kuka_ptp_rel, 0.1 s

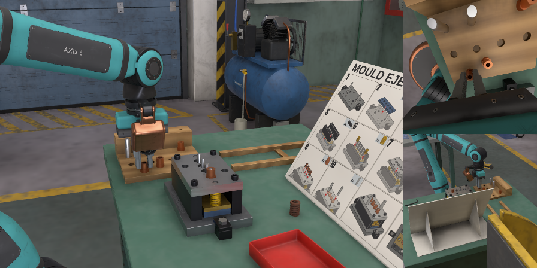R joints -37 -29 137 0 73 126, 291 171 37, 0 0 -100, 100 1 0, 16. Camera 171 -744 431, 26 91 -34, 96 -27 -1

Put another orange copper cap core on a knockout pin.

PTP_REL {A1 0.05, A2 -0.18, A3 -0.76, A4 0.00, A5 0.95, A6 -0.05}
GRIP(0.0)
